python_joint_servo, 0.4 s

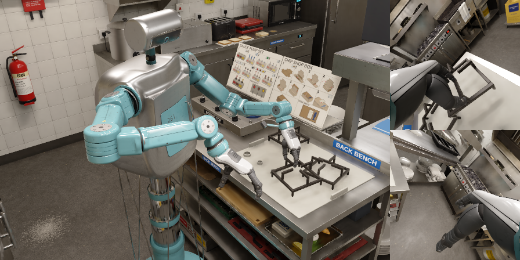R joints 106 63 -104 114 -115 65 -121, 492 -283 319, 0 0 -100, 100 0 0, 96, tips 15 -12 123, 21 106 124, 4 106 125. L joints 33 27 -24 87 47 -71 -18, 529 211 134, 0 1 -100, -78 62 1, 30, tips 16 -17 124, 15 -80 125, 6 -45 63. Torso joints 492. Base. Camera 817 -1127 1006, -43 77 -47, 89 46 -5
right.servo_j([1.857, 1.093, -1.815, 1.998, -2.010, 1.129, -2.114])
right.gripper.move(0.096)
right.move_thumb(0.015, -0.012, 0.123)
right.move_index(0.021, 0.106, 0.124)
right.move_middle(0.004, 0.106, 0.125)
left.servo_j([0.576, 0.474, -0.420, 1.525, 0.824, -1.248, -0.315])
left.gripper.move(0.030)
left.move_thumb(0.016, -0.017, 0.124)
left.move_index(0.015, -0.080, 0.125)
left.move_middle(0.006, -0.045, 0.063)
torso.move(0.492)
base.move(0.000, 0.000, 0.000)

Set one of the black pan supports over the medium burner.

right.servo_j([1.856, 1.095, -1.816, 2.001, -2.012, 1.128, -2.113])
left.servo_j([0.313, 0.679, -0.201, 1.927, 0.834, -1.347, -0.077])
left.gripper.move(0.015)
left.move_thumb(0.020, -0.062, 0.107)
left.move_index(0.022, -0.031, 0.105)
